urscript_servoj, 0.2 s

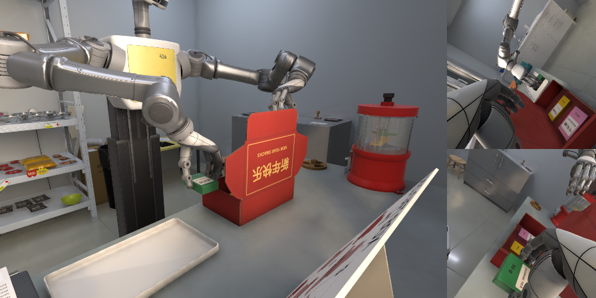R joints 64 60 -72 105 104 -49 -40, 604 -171 917, 0 0 -100, 5 100 0, 49, tips 13 18 134, 25 83 135, 6 83 135, -12 83 132. L joints 53 59 -42 105 107 -55 -58, 659 158 1050, 31 -27 -91, 14 96 -24, 79, tips 11 -4 134, 25 -98 135, 6 -99 135, -12 -99 131. Torso joints 765. Base. Camera 1089 -572 1165, -68 69 -25, 71 70 0
servoj([1.1083, 1.0443, -1.2568, 1.8248, 1.8085, -0.8530, -0.7025]) # right
rq_move(134) # right
set_thumb([0.013, 0.018, 0.134]) # right
set_index([0.025, 0.083, 0.135]) # right
set_middle([0.006, 0.083, 0.135]) # right
set_ring([-0.012, 0.083, 0.132]) # right
servoj([0.9282, 1.0305, -0.7250, 1.8276, 1.8720, -0.9665, -1.0193]) # left
rq_move(61) # left
set_thumb([0.011, -0.004, 0.134]) # left
set_index([0.025, -0.098, 0.135]) # left
set_middle([0.006, -0.099, 0.135]) # left
set_ring([-0.012, -0.099, 0.131]) # left
set_torso([0.765])
set_base([0.000, 0.000, 0.0000])

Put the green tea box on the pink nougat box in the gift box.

servoj([1.1579, 0.9272, -1.2972, 1.7983, 1.7256, -0.8173, -0.5802]) # right
rq_move(170) # right
set_thumb([0.013, 0.030, 0.133]) # right
set_index([0.024, 0.077, 0.134]) # right
set_middle([0.006, 0.079, 0.134]) # right
set_ring([-0.012, 0.081, 0.131]) # right
servoj([0.9266, 1.0311, -0.7249, 1.8290, 1.8718, -0.9651, -1.0198]) # left
rq_move(60) # left
set_base([0.000, 0.000, 0.0004])
